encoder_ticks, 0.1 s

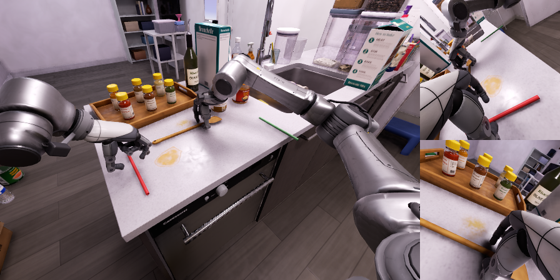R joints 64 52 -42 94 -115 75 -143, 674 -133 5, -3 12 -99, 97 25 0, 16, tips 16 28 122, 18 74 123, 7 47 80, -11 44 71. L joints 69 66 -53 139 82 -63 26, 500 97 36, -1 0 -100, -46 89 0, 25, tips 15 -22 122, 17 -80 124, 7 -47 80, -11 -43 71. Torso joints 584. Camera 138 -23 383, 74 -20 -64, -26 -96 0
2781,2641,1571,3123,740,2905,424,16,16,28,122,18,74,123,7,47,80,-11,44,71,2830,2804,1451,3625,2983,1330,2349,25,15,-22,122,17,-80,124,7,-47,80,-11,-43,71,584

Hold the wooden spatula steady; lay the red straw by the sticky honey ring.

2777,2644,1575,3122,743,2899,421,16,16,28,122,18,73,123,7,47,80,-11,44,71,2829,2803,1449,3626,2978,1329,2357,26,15,-21,123,17,-80,124,7,-47,81,-11,-43,72,584
